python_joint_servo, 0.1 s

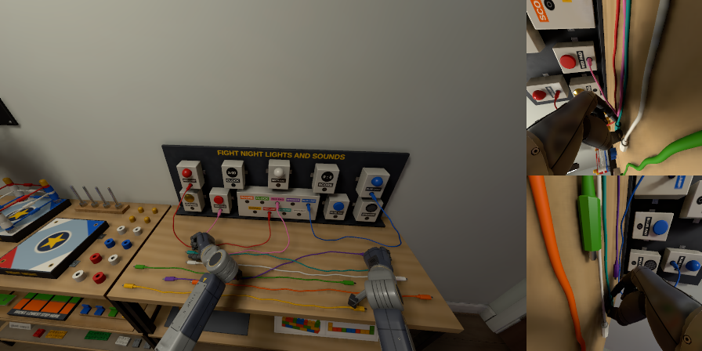R joints 63 8 -57 96 -27 -43 -24, 533 -385 11, 26 -76 -59, 96 27 8, 7, tips 13 31 124, 15 63 126, 6 44 74, -10 40 66, -21 39 59. L joints 20 15 -39 87 -50 -72 8, 535 302 11, 4 81 -59, -100 -1 -8, 7, tips 13 -31 124, 15 -63 125, 7 -43 74, -10 -40 66, -21 -39 60. Torso joints 544. Base. Camera 121 7 627, 84 7 -54, 8 -100 0
right.servo_j([1.098, 0.141, -1.001, 1.670, -0.479, -0.745, -0.427])
right.gripper.move(0.007)
right.move_thumb(0.013, 0.031, 0.124)
right.move_index(0.015, 0.063, 0.126)
right.move_middle(0.006, 0.044, 0.074)
right.move_ring(-0.010, 0.040, 0.066)
right.move_little(-0.021, 0.039, 0.059)
left.servo_j([0.352, 0.270, -0.682, 1.516, -0.875, -1.258, 0.142])
left.gripper.move(0.007)
left.move_thumb(0.013, -0.031, 0.124)
left.move_index(0.015, -0.063, 0.125)
left.move_middle(0.007, -0.043, 0.074)
left.move_ring(-0.010, -0.040, 0.066)
left.move_little(-0.021, -0.039, 0.060)
torso.move(0.544)
base.move(0.000, 0.000, 0.000)

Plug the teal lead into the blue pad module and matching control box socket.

right.servo_j([1.096, 0.144, -1.000, 1.664, -0.477, -0.745, -0.423])
right.gripper.move(0.008)
right.move_thumb(0.015, 0.031, 0.125)
left.servo_j([0.354, 0.270, -0.681, 1.510, -0.873, -1.251, 0.145])
left.move_thumb(0.015, -0.031, 0.125)
left.move_middle(0.007, -0.044, 0.074)
